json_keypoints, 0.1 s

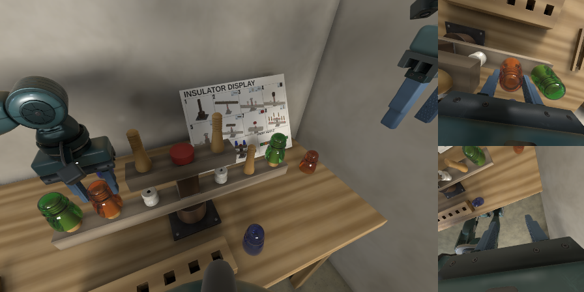R 372 -298 376, 1 0 -100, 24 -97 0, 59. L 364 255 195, 0 -1 -100, -37 93 -1, 47. Base. Head 0 40. Camera 114 0 532, 76 0 -64, 0 -100 0
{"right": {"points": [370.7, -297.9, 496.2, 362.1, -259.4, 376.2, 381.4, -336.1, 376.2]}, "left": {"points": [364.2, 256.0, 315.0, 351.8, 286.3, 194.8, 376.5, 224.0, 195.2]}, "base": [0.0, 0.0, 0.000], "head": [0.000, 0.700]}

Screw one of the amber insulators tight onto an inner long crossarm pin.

{"right": {"points": [370.5, -297.8, 496.4, 361.9, -259.3, 376.4, 381.2, -336.0, 376.4]}, "left": {"points": [364.2, 254.9, 315.1, 354.0, 281.9, 195.1, 373.7, 228.2, 195.0]}, "head": [0.003, 0.702]}
